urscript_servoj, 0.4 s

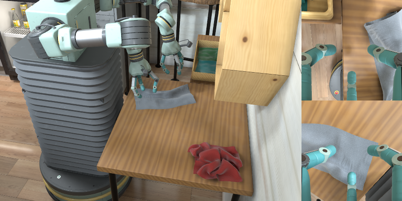R joints 107 11 -119 131 -131 89 92, 381 -65 71, 27 -14 -95, -96 -6 -26, 63, tips 0 -40 147, 34 20 147, -34 20 147. L joints 87 41 -96 119 -136 87 -1, 487 134 72, 27 -14 -95, 50 -82 27, 63, tips 0 40 147, 34 -20 147, -34 -20 147. Torso joints 263. Base. Camera 621 -1096 846, -16 77 -62, 98 21 0
servoj([1.8629, 0.1970, -2.0751, 2.2784, -2.2789, 1.5528, 1.5982]) # right
rq_move(142) # right
set_thumb([0.000, -0.040, 0.147]) # right
set_index([0.034, 0.020, 0.147]) # right
set_middle([-0.034, 0.020, 0.147]) # right
servoj([1.5156, 0.7128, -1.6678, 2.0845, -2.3787, 1.5260, -0.0244]) # left
rq_move(142) # left
set_thumb([0.000, 0.040, 0.147]) # left
set_index([0.034, -0.020, 0.147]) # left
set_middle([-0.034, -0.020, 0.147]) # left
set_torso([0.263])
set_base([0.000, 0.000, 0.0000])

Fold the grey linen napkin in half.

servoj([1.8799, 0.3396, -2.1135, 2.1966, -2.1859, 1.3641, 1.1992]) # right
rq_move(134) # right
set_thumb([0.000, -0.042, 0.147]) # right
set_index([0.036, 0.021, 0.147]) # right
set_middle([-0.036, 0.021, 0.147]) # right
servoj([1.5209, 0.6122, -1.6645, 2.1003, -2.4088, 1.7051, 0.2445]) # left
rq_move(134) # left
set_thumb([0.000, 0.042, 0.147]) # left
set_index([0.036, -0.021, 0.147]) # left
set_middle([-0.036, -0.021, 0.147]) # left
set_base([0.000, 0.000, -0.0004])
